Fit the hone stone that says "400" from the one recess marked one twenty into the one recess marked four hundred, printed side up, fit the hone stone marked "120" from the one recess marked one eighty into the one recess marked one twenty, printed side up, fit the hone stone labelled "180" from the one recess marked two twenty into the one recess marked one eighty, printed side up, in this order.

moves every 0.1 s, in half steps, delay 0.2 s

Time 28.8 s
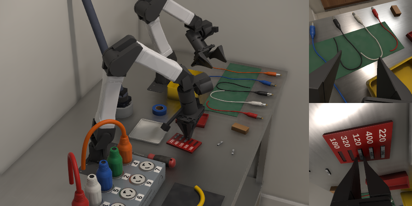C532 R535778635522597512413514546012 L572756734549559436421498438075

R476476520507500506500
R464486524510498509500
R465496526509498507500
R473504523508498505500
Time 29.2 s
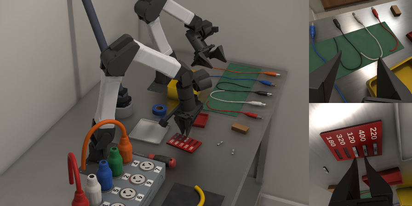C532 R531775638518597514412510546016 L572756734549559436421498438075

R479516512505500507500
R486522503500500506500
R490518502500500504500
hold
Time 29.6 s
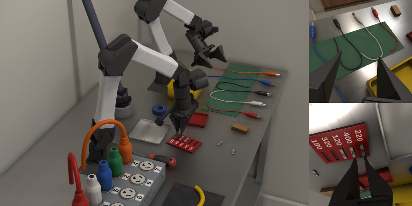C532 R527776641515597518411505546016 L572756734549559436421498438075

hold
R496510501
R494510502
R491512504495500504500
R491516504493500505500
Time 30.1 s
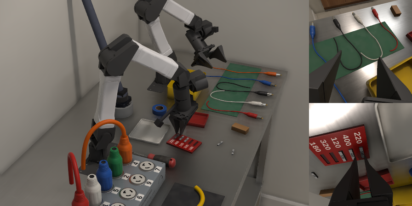C532 R527778641514597518411504546016 L572756734549559436421498438075

R490516502493500505500
R494512500
R496508500497502503500
hold
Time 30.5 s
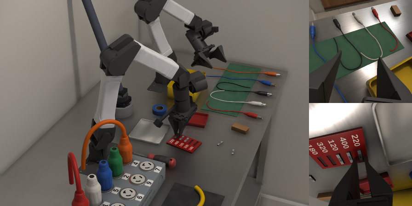C532 R526779641512598515411504545016 L572756734549559436421498438075

hold
R500502500500500500500
R502496499499500498490
R503496501
hold
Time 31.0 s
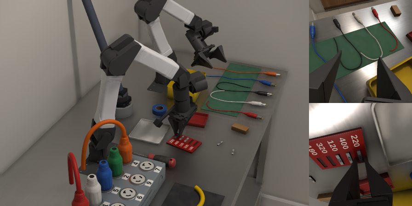C532 R526779641512598515411504546016 L572756734549559436421498438075

hold
hold
hold
R503486501501500497500
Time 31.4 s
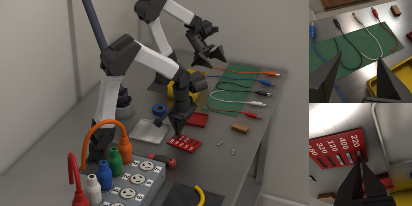C532 R526779641513598515411504546005 L572756734549559436421498438075

R504478500
R507476497500500500500
R514480492499498503500
R534486483
R552494469
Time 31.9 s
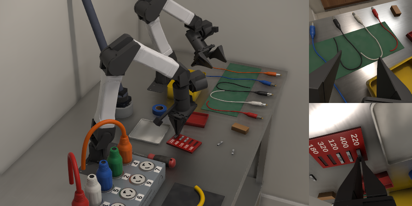C532 R526777641512598514411504546005 L572756734549559436421498438075

R564500460498500501500
R563504459498500501500
R555508466
R545512476500500500500
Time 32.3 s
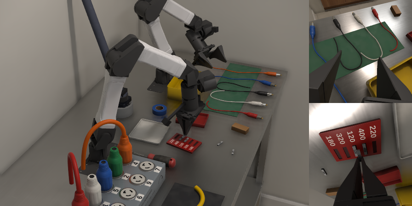C532 R536776635512598514411504546005 L572756734549559436421498438075

R527516486
R514518492
hold
hold
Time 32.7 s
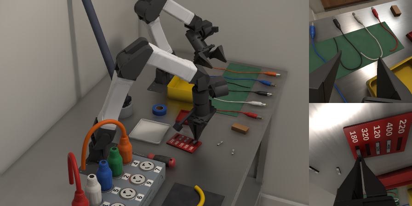C532 R543778630512598513411505546005 L572756734549559436421498438075

hold
R496504500
R494502500501498504500
R493502498
hold
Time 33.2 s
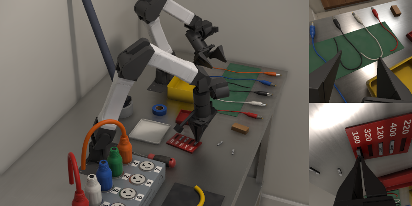C532 R543778630512598513411505546005 L572756734549559436421498438075

hold
R497508499499498503500
R497516499500496504500
R497518497498496505500
R496518500
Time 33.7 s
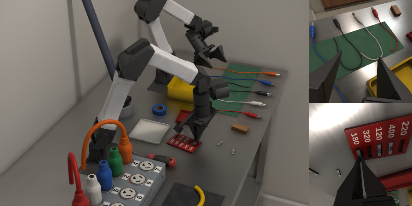C532 R542779630511599513410504544005 L572756734549559436421498438075

R497514499500500504500
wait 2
R500502500500500500500
R504492500501500497507
R504492500
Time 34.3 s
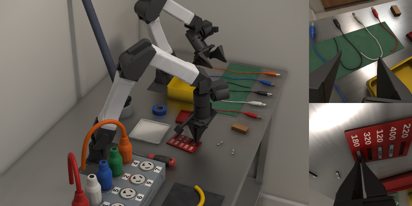C532 R542780630510599513410503544005 L572756734549559436421498438075

hold
hold
R504482500
R504470500501500497510
R502450499
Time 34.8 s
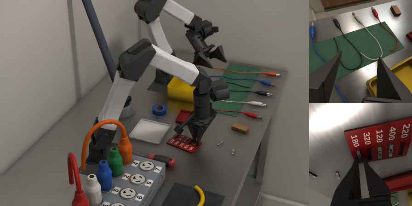C532 R542779630509599513410503544012 L572756734549559436421498438075

R495432498500500496509
R482414492
R468404482500500496510
R448408477501500497500
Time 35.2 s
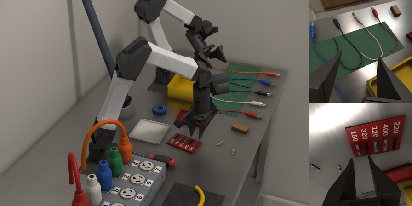C532 R541771629509599513410503544031 L572756734549559436421498438075

R435416471502500499509
R433430470
R434444474501500502510
R442460477
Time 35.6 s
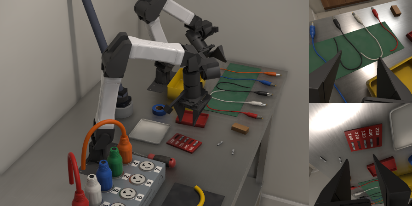C532 R531755625511599513410504544050 L572756734549559436421498438075

R457472482
R472484489
hold
hold
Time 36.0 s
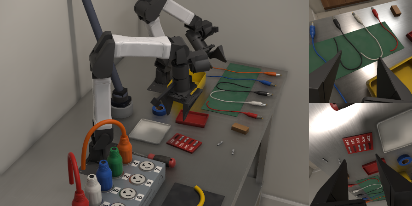C532 R522747621510599513410503544060 L572756734549559436421498438075

hold
hold
hold
hold
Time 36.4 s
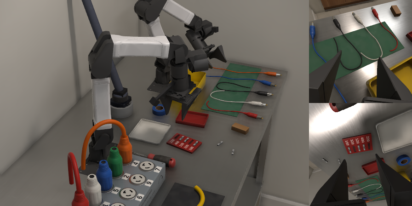C532 R521747621510599513410503544060 L572756734549559436421498438075

hold
hold
hold
hold
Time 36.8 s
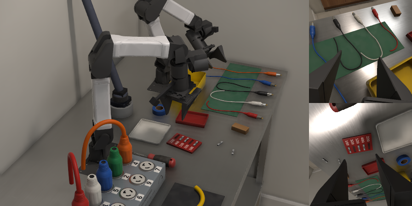C532 R521747621510599513410503544060 L572756734549559436421498438075

done
